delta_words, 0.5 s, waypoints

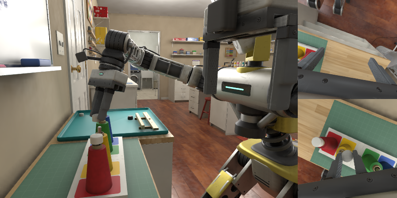R -137 132 493, -24 94 -26, -74 0 68, 27. L 122 36 257, 0 100 0, 31 0 -95, 110. Base. Camera 304, 0 18 98, 100 0 0

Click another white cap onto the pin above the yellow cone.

R right 9 down 4 near 19 ccw 1 close 27 L right 0 B500500500
